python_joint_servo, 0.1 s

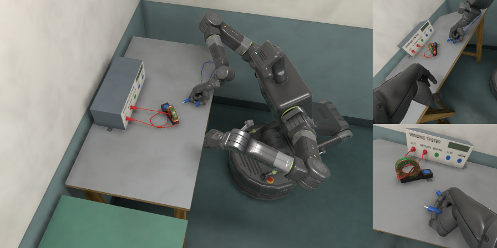R joints 145 37 -107 135 -112 83 -37, 500 -89 819, 24 35 -91, 83 -57 1, 1, tips 18 34 106, 19 57 108, 6 43 71, -10 40 63, -21 39 57. L joints 156 60 -110 96 -48 74 160, 519 237 941, -9 -6 -99, -54 84 0, 12, tips 15 -28 124, 15 -66 126, 6 -44 74, -10 -40 66, -21 -39 60. Torso joints 71. Base. Camera 826 852 2056, -16 -55 -82, -96 27 1
right.servo_j([2.530, 0.638, -1.873, 2.359, -1.956, 1.456, -0.642])
right.gripper.move(0.001)
right.move_thumb(0.018, 0.034, 0.106)
right.move_index(0.019, 0.057, 0.108)
right.move_middle(0.006, 0.043, 0.071)
right.move_ring(-0.010, 0.040, 0.063)
right.move_little(-0.021, 0.039, 0.057)
left.servo_j([2.727, 1.045, -1.921, 1.676, -0.836, 1.288, 2.797])
left.gripper.move(0.012)
left.move_thumb(0.015, -0.028, 0.124)
left.move_index(0.015, -0.066, 0.126)
left.move_middle(0.006, -0.044, 0.074)
left.move_ring(-0.010, -0.040, 0.066)
left.move_little(-0.021, -0.039, 0.060)
torso.move(0.071)
base.move(0.000, 0.000, 0.000)

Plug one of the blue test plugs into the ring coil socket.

right.gripper.move(0.000)
right.move_thumb(0.021, 0.053, 0.094)
right.move_index(0.023, 0.038, 0.095)
right.move_middle(0.006, 0.043, 0.069)
right.move_ring(-0.010, 0.040, 0.061)
right.move_little(-0.020, 0.039, 0.054)
left.move_little(-0.021, -0.040, 0.059)
